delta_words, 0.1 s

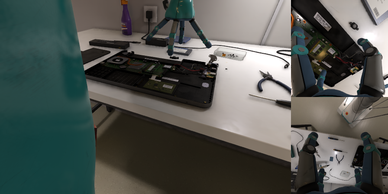R 284 -106 100, 0 100 0, -50 0 87, 126, tips 0 -73 123, 72 0 123, 0 72 123, -72 0 123. L 98 135 480, 0 100 1, 41 0 91, 113, tips 0 63 124, 96 0 109, 0 -63 124, -96 0 109. Camera 210, 0 57 82, 100 0 0

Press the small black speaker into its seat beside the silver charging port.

R right 0 tipaway 0 L right 1 away 12 ccw 1 close 15t500492500i500500500m500510499r500500500
